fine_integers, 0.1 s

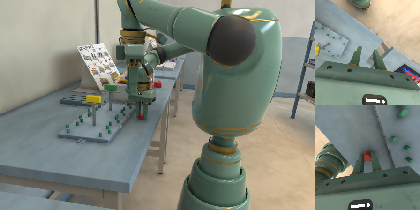R 370 36 18, -1 0 -100, 96 -26 -1, 21. L 331 382 232, 0 -1 -100, -35 94 -1, 34. Base. Camera 171 1039 397, 12 -94 -30, -99 -15 5
37005,3556,1777,-24939,-19030,141,2073,33144,38234,23246,5572,-30889,169,3388,0,0,0

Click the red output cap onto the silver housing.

36922,3220,2154,-24855,-19138,145,968,33145,38224,23249,5572,-30890,166,3388,2,9,2
